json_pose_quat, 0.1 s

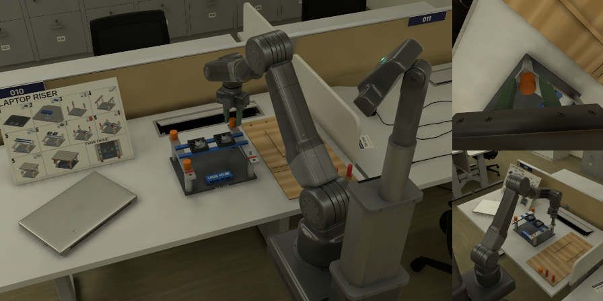R 663 56 128, 0 0 -100, -74 -67 0, 37. Base. Camera -843 581 1213, 75 -25 -61, -33 -94 -2
{"arm": {"position": [0.663, 0.056, 0.128], "rotation": [0.001, 0.913, -0.408, -0.001], "gripper": 0.037}, "base": [0.000, 0.000, 0.000]}

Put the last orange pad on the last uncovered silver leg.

{"arm": {"position": [0.662, 0.056, 0.143], "rotation": [0.001, 0.913, -0.408, 0.000]}}
